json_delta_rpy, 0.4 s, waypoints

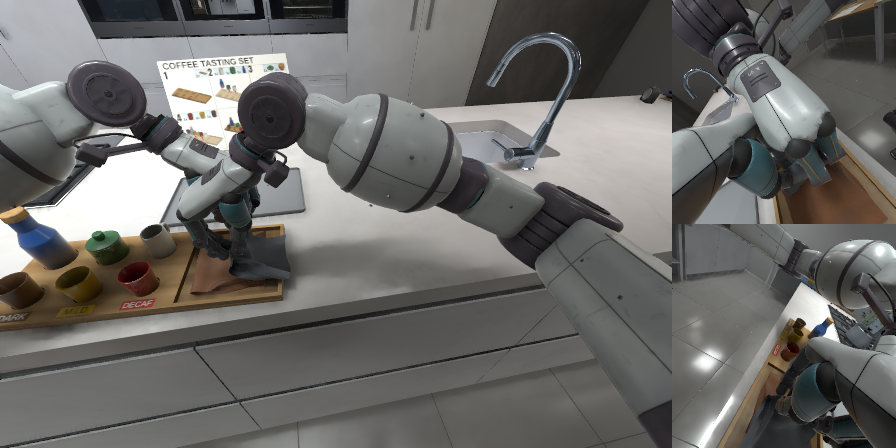R 547 186 1023, -1 -1 -100, -12 99 -1, 0, tips 19 47 153, 29 69 154, 5 66 155. L 620 196 1026, 0 -1 -100, -12 99 -1, 0, tips 23 -49 153, 31 -67 155, 6 -63 154. Base. Head 0 42. Camera 230 0 1364, 74 0 -67, 0 -100 0

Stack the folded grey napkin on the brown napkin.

{"right": {"position": {"x": -2.0, "y": 52.1, "z": -39.8}, "rotation": {"roll": 0.3, "pitch": -0.2, "yaw": -0.1}, "thumb": {"thumb_x": 4.1, "thumb_y": 20.5, "thumb_z": -7.3}, "index": {"index_x": -0.3, "index_y": -10.4, "index_z": -4.0}, "middle": {"middle_x": 1.2, "middle_y": -7.2, "middle_z": -3.9}}, "left": {"position": {"x": -2.8, "y": 52.2, "z": -40.1}, "rotation": {"roll": 0.1, "pitch": 0.0, "yaw": 0.0}, "thumb": {"thumb_x": 0.5, "thumb_y": -17.7, "thumb_z": -6.2}, "index": {"index_x": -1.9, "index_y": 12.6, "index_z": -5.4}, "middle": {"middle_x": 0.4, "middle_y": 4.9, "middle_z": -2.4}}, "base": {"forward": 0.0, "left": -0.1, "turn_left": 0.0}}
